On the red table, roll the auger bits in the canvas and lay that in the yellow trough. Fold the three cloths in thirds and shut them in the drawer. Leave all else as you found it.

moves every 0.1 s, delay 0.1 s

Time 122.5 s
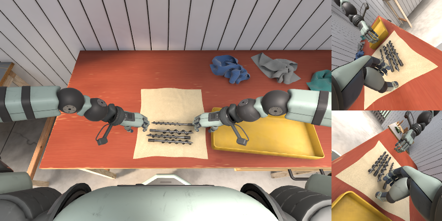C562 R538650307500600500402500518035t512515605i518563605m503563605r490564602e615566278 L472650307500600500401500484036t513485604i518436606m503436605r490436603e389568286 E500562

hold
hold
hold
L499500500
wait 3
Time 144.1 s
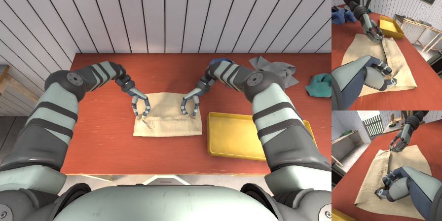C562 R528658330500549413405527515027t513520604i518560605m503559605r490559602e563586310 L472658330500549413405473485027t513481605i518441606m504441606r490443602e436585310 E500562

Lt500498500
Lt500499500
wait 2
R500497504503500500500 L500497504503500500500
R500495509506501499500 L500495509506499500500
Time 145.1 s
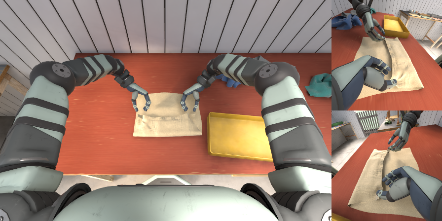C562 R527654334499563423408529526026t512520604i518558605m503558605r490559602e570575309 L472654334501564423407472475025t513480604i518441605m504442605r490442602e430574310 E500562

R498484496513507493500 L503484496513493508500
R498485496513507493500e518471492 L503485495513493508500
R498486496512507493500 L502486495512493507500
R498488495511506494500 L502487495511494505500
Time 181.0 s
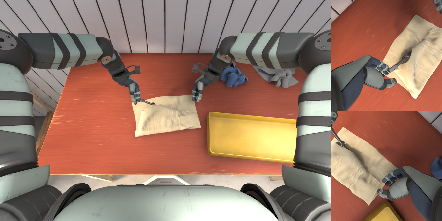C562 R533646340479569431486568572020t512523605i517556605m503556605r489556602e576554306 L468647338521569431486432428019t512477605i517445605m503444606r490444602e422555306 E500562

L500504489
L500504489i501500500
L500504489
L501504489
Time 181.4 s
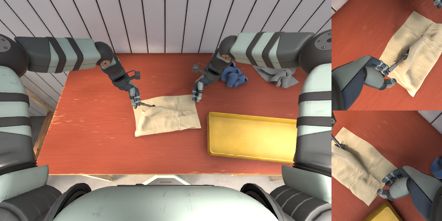C562 R533646340479569431486568572020t512523605i517556605m503556605r489556602e576554306 L468649334521569431486432428019t512477605i518445605m503444606r490444602e420555305 E500562

L501504489
L500504489
L500504489i500499500
L500505489501500500500
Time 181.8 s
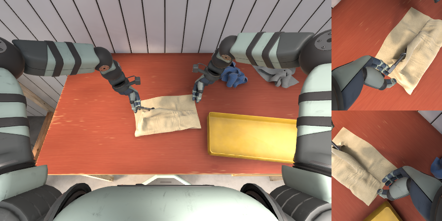C562 R533646340479569431486568572020t512523605i517556605m503556605r489556602e576554306 L468651330521569431486432428019t512477605i518445605m503444606r490444602e418556304 E500562

L501505489
L501505490502500500500i499500500
L500505490502500500500
L500505489502500500500
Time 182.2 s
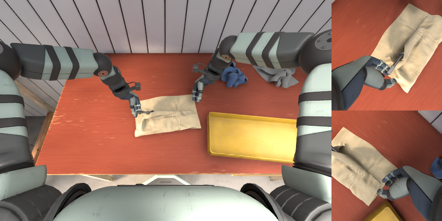C562 R533646340479569431486568572020t512523605i517556605m503556605r489556602e576554306 L468654326521571432486434426020t512477605i518444605m503444606r490444602e416557304 E500562

L500505490502500500500i500501500
L500506490503500500500
L500506490503500500500
L500505491503500500500
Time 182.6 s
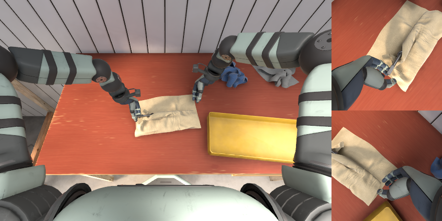C562 R533646340479569431486568572020t512523605i517556605m503556605r489556602e576554306 L468656322521573435486436424020t512477605i517444605m503444606r490444602e414558303 E500562

L500504491i500501500
L500504493502500500500
L500503495
hold
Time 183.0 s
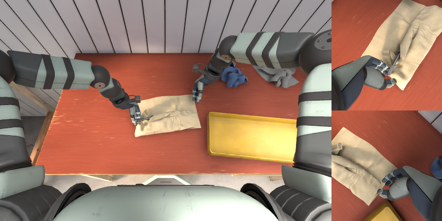C562 R533646340479569431486568572020t512523605i517556605m503556605r489556602e576554306 L468658320521575437486438422020t512477605i517444605m503444606r490444602e413558303 E500562

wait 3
Li501501500
L500499500
hold
Li500501500
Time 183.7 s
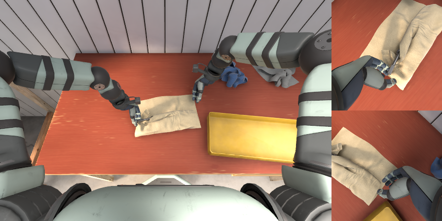C562 R533646340479569431486568572020t512523605i517556605m503556605r489556602e576554306 L468659320521575437486438422020t512477605i518445605m503444606r490444602e413558303 E500562

hold
hold
L501497501
L501495504
L501493508499500500500
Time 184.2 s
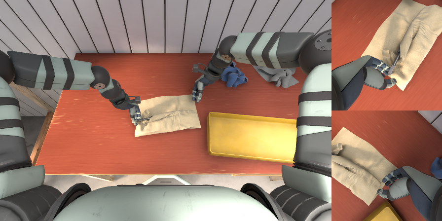C562 R533646340479569431486568572020t512523605i517556605m503556605r489556602e576554306 L468658321521575437486438422020t512477605i518445606m503444606r490444602e413558303 E500562

L500491509
L500490511499501500500i499500500
L500491511499501500500
L501493512499500500500i499500499
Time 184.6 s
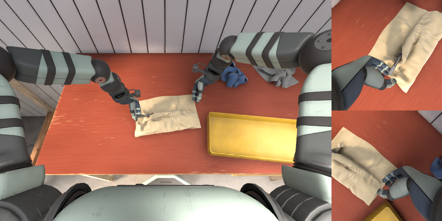C562 R533646340479569431486568572020t512523605i517556605m503556605r489556602e576554306 L468654325520574435486437424020t512477605i517445606m503444606r490444602e415556303 E500562

L501495512
L501497512
L501499513501500500500
L501500513
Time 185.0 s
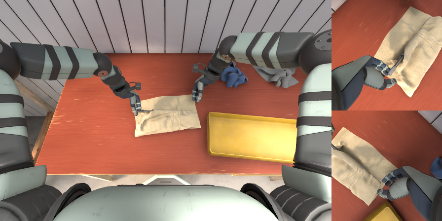C562 R533646340479569431486568572020t512523605i517556605m503556605r489556602e576554306 L469653331521573435486437424020t512477605i517444605m503444606r490444602e418556304 E500562

L501500513502500500500i501500500
L500500513
L500501512502500500500
L501504510504500500500
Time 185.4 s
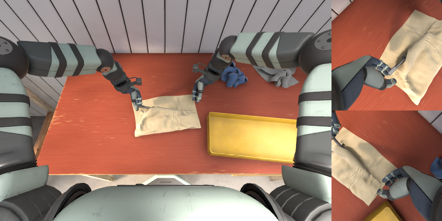C562 R533646340479569431486568572020t512523605i517556605m503556605r489556602e576554306 L469654337521575437486439422020t512477605i518444605m503444606r490444602e420557306 E500562

L501507508507500500500
L500509506509500500500
L499511503510500500500
L496510502510500500500
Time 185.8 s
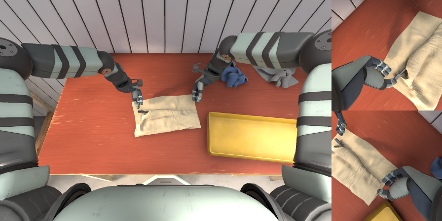C562 R533646340479569431486568572020t512523605i517556605m503556605r489556602e576554306 L469658340520582446486448416020t512477605i518444605m503444606r490444602e419559306 E500562

L493508503509500500500
L490505505506500500500
L489503506504500500500e491506497
L489500507504500500500
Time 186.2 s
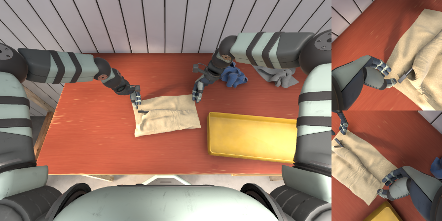C562 R533646340479569431486568572020t512523605i517556605m503556605r489556602e576554306 L466661343520586454486456411020t512477605i518444605m503444606r490444602e416561305 E500562

L488500507504500500500
L489499506503500500500
L490499505502499500500
L493499504502500500500
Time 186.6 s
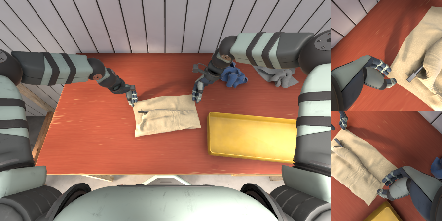C562 R533646340479569431486568572020t512523605i517556605m503556605r489556602e576554306 L461661346520588458486460410020t512477605i518444605m503444606r490444602e413561303 E500562

L495500502
L497499501501500500500
hold
L500499499
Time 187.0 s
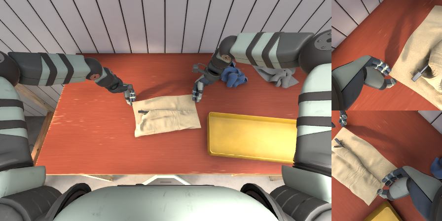C562 R533646340479569431486568572020t512523605i517556605m503556605r489556602e576554306 L459661347520589459486461409020t512477605i518444605m503444606r490444602e412561303 E500562

hold
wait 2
R500500498503497500500t500497500i500503500m500503501r500503500 L500497497502503501500t500503500i500497501m500497500r500497500
R499500497505494500500t500493500i500506500m500506501r500506500e501501500 L500494496504506503500t500507500i500493501m500493500r500493500
R499499496508490500500t501491500i500508500m500508501r500508500 L500490494506509504500t500509500i500492501m500491500r500492500
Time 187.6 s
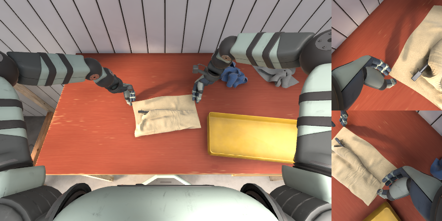C562 R533646340482572433483565574025t512521605i517558605m503558605r489559602e577554305 L459660346517590460483463409025t512479605i518441606m503442606r490441602e412560302 E500562

R499499496510487499500m500506500 L500489492508510505500i500494500r500494500
R498499496511486499500 L500488492509511506500
R497500495511486499500 L500488492509512507500
R498500495511486499500 L500489492508513506500
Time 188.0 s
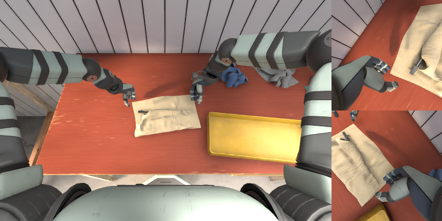C562 R533646339495581442469554578037t513514605i517564605m503564606r489565603e578551304 L459656344504595470471472408038t512486605i518436606m503435606r489435602e412554301 E500562

R499500496511486499500 L502490492507513505500
R498500496511486500500 L503491491507513503500
R498500495511486500500 L504493490506514502500
R499500494511485500500 L504494490505515501500
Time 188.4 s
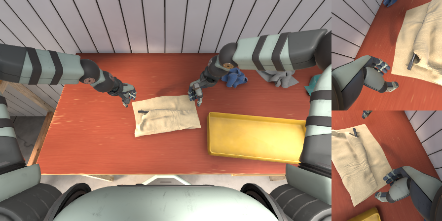C562 R532647338506589455454542578038t513514605i517564605m503564606r489565603e579548303 L459652341494598480455479413038t512486605i518436606m503435606r489435602e410550299 E500562

R499500495510485500500 L506496490504516500500
R499501496509485501500 L507497491504515498500
R498501495509485502500e507503498 L507499490503515497500
R498501495509484502500e509504497 L507499491502515497500
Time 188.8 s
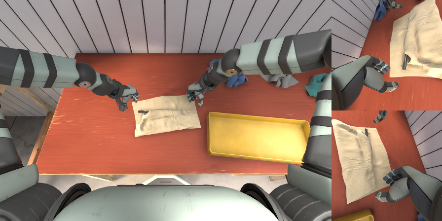C562 R532648337513595470437531571038t513514605i517564605m503564606r489565603e582547302 L462651338492599487437485424038t512486605i518436606m503435606r489435602e408550298 E500562

R499501495508484503500 L508499490502516498500
R500501495507484503500 L508499490502516498500
R499501495506484504500 L508499490502516497500
R499502496506484504500 L508500490502515497500
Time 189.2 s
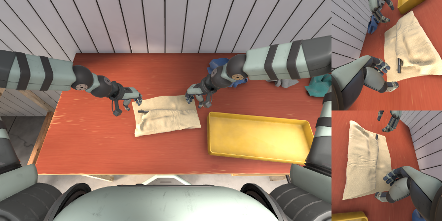C562 R531648336515598484421521557038t513514605i517564605m503564606r489565603e585548300 L465651334493599491420489441038t512486605i518436606m503435606r489435602e407550297 E500562

R499503496505484504500 L507500491502515497500
R499502496504483505500 L507499491502515497500e499505501
R499502495503483505500 L508499491502515498500e498506501
R499503495502483505500 L508499490502516498500e501504502
